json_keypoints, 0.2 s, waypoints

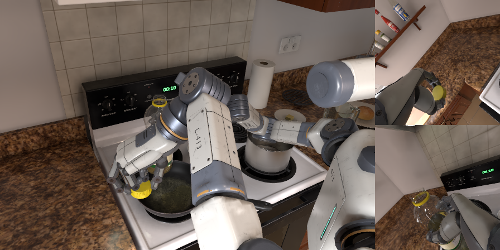R 530 -131 1214, 65 59 -48, 67 -74 1, 66, tips 15 5 125, 21 83 125, 4 88 125, -12 90 121, -27 85 110. L 461 136 1271, 0 0 -100, -91 -42 0, 31, tips 16 -25 124, 23 -71 125, 7 -72 125, -10 -43 56, -22 -42 51. Camera 283 492 1664, 21 -81 -55, -96 -28 4
{"right": {"points": [451.7, -201.7, 1271.1, 500.8, -99.2, 1213.4, 558.7, -162.6, 1214.1], "thumb": [14.5, 4.8, 124.7], "index": [21.1, 83.3, 125.1], "middle": [3.9, 88.0, 124.8], "ring": [-12.2, 90.2, 121.3], "little": [-27.2, 85.3, 109.7]}, "left": {"points": [461.1, 135.7, 1391.4, 437.6, 125.1, 1271.5, 483.8, 146.3, 1271.4], "thumb": [15.7, -25.3, 124.0], "index": [23.1, -70.6, 125.2], "middle": [6.7, -71.8, 124.8], "ring": [-10.5, -43.2, 55.8], "little": [-22.0, -42.1, 50.8]}}

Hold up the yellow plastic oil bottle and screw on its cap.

{"right": {"points": [449.7, -152.6, 1272.4, 497.8, -51.9, 1215.7, 549.1, -101.5, 1215.9], "thumb": [19.6, 33.8, 121.7], "index": [20.1, 67.3, 124.1], "middle": [4.1, 79.4, 123.9], "ring": [-13.2, 86.2, 121.3], "little": [-27.2, 85.5, 109.7]}, "left": {"points": [468.2, 116.4, 1414.4, 452.8, 106.2, 1294.5, 482.7, 126.4, 1294.4], "thumb": [17.9, -50.9, 115.7], "index": [21.4, -56.9, 121.5], "middle": [5.9, -59.0, 120.9], "ring": [-10.7, -43.5, 55.5], "little": [-21.6, -42.0, 50.8]}}
